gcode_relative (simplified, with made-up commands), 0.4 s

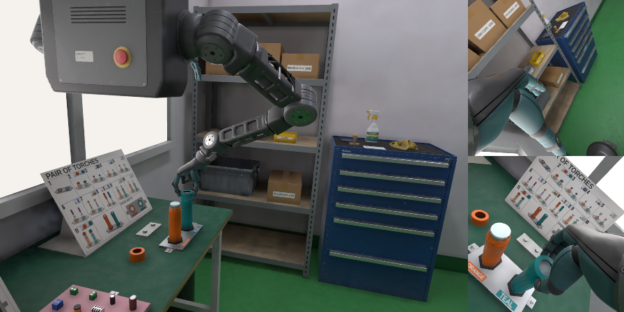R 291 -63 156, 0 0 -100, -21 98 0, 40, tips 15 19 124, 25 73 125, 6 74 125, -10 42 56. L 681 99 589, 0 1 -100, -82 58 0, 96, tips 15 12 123, 21 -106 124, 4 -106 125, -13 -107 122. Base. Camera -742 -505 563, 94 24 -22, 26 -97 4

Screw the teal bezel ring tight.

T1 G91 G1 X0.4 Y0.7 Z-0.9 A0.1 B0.3 C-32.7 S24.7
